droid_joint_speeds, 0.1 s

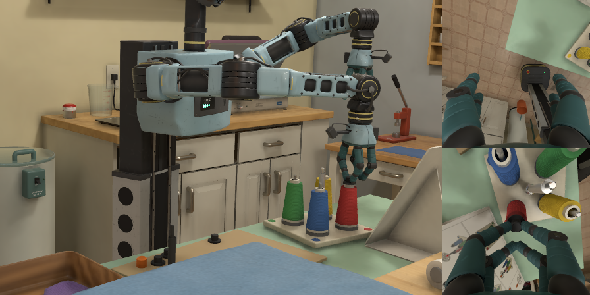R joints 96 12 -98 59 98 -87 -95, 573 -62 150, 0 -1 -100, -79 62 0, 12, tips 18 -14 130, 19 14 131, -19 5 128, -19 -5 128. L joints 141 57 -122 99 117 -98 126, 448 300 315, 0 0 -100, 0 -100 0, 112, tips 19 66 131, 19 -66 131, -19 -66 131, -19 66 131. Torso joints 710. Base. Camera 1075 -1655 524, -48 86 -19, 87 49 3

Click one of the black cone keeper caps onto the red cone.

[0.04, 0.01, 0.03, 0.03, 0.01, -0.05, 0.02, 1.00, 0.000, 0.000, 0.000, 0.000, 0.000, 0.000, 0.000, 0.000, 0.000, 0.000, 0.000, 0.000, 0.01, 0.02, 0.00, 0.02, 0.00, -0.01, 0.01, 0.00, 0.000, 0.000, 0.000, 0.000, 0.000, 0.000, 0.000, 0.000, 0.000, 0.000, 0.000, 0.000, 0.000, 0.000, 0.000, 0.00]
